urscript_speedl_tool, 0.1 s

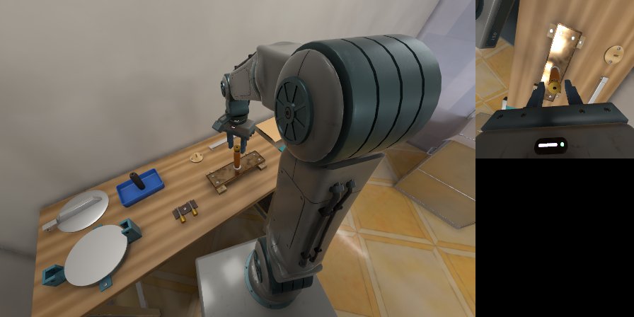R -3 435 452, 0 100 -1, -86 0 51, 40. Camera 580, 0 74 67, 100 0 0

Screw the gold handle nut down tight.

speedl(in_tool([0.000, -0.002, -0.004, 0.03, -0.01, -2.10]), a=5)
rq_move(162)
